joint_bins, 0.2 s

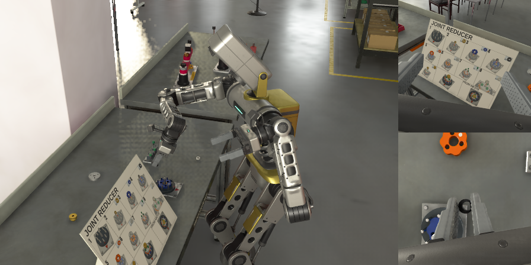R joints 75 22 -82 109 -128 103 101, 453 -64 913, 41 -15 -90, -34 -94 0, 18. L joints 17 58 53 143 -101 96 18, 341 358 1211, 95 -11 -29, -14 -98 -10, 110. Torso joints 386. Base. Camera 791 1441 1951, -29 -82 -50, -95 32 2

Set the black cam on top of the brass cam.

148 96 107 105 149 128 173 30 129 130 127 127 128 128 129 255 127 128 128 128
